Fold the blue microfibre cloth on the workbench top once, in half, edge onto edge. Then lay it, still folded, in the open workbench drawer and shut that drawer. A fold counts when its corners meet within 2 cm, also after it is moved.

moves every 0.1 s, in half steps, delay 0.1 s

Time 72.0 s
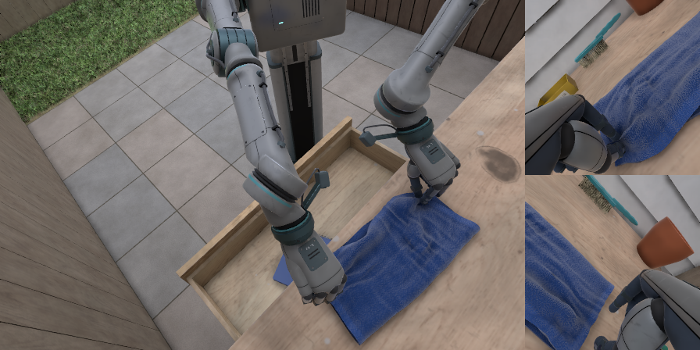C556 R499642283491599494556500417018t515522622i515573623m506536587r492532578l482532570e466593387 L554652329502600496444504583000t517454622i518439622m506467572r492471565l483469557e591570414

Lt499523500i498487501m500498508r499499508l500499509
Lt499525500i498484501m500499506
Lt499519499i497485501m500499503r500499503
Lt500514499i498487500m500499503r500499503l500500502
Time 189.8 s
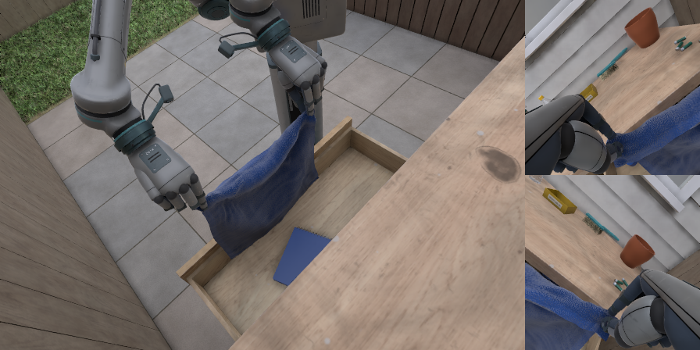C556 R449614314509599490566486426000t517547622i517562622m507535574r492529564l483531556e433540414 L499613362510599490433514573000t517453621i516437622m507466573r492471564l483469556e552541423

hold
hold
hold
hold
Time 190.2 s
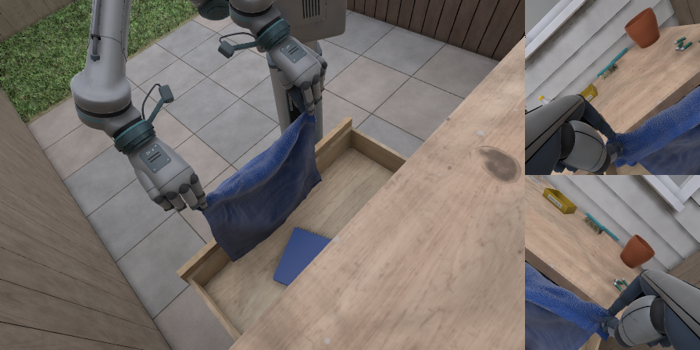C556 R449614314509599490566486426000t517547622i517562622m507535574r492529564l483531556e433540414 L499613362510599490433514573000t517453621i516437622m507466573r492471564l483469556e552541423

hold
hold
hold
hold
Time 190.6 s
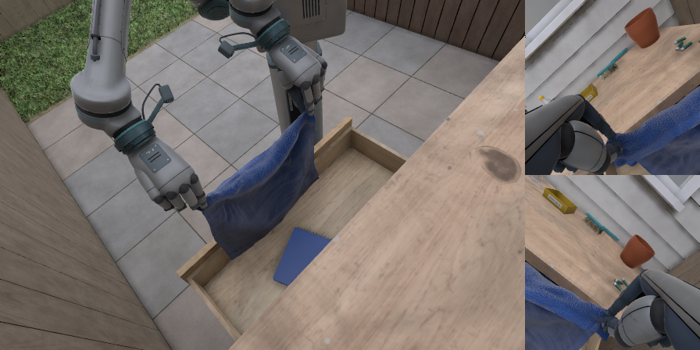C556 R449614314509599490566486426000t517547622i517562622m507535574r492529564l483531556e433540414 L499613362510599490433514573000t517453621i516437622m507466573r492471564l483469556e552541423

hold
hold
hold
hold
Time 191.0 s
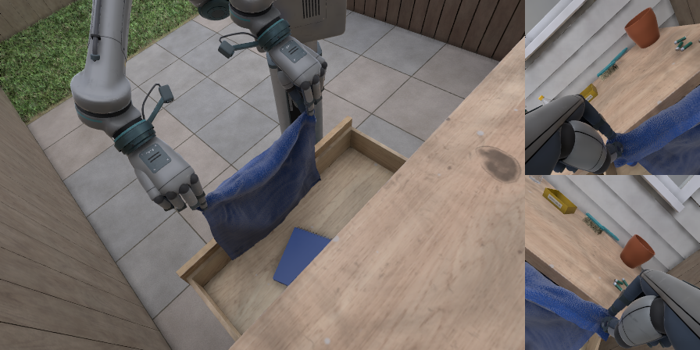C556 R449614314509599490566486426000t517547622i517562622m507535574r492529564l483531556e433540414 L499613362510599490433514573000t517453621i516437622m507466573r492471564l483469556e552541423

hold
hold
hold
hold
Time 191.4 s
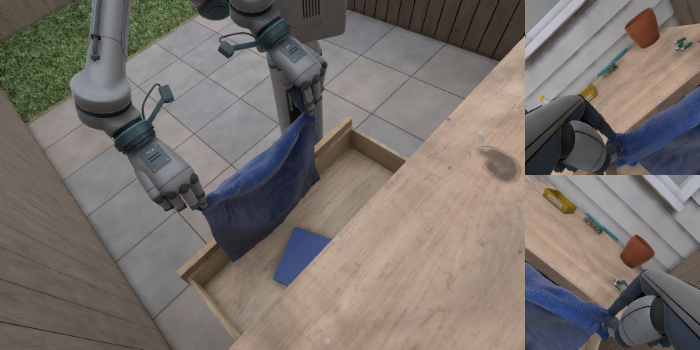C556 R449614314509599490566486426000t517547622i517562622m507535574r492529564l483531556e433540414 L499613362510599490433514573000t517453621i516437622m507466573r492471564l483469556e552541423

hold
hold
hold
hold
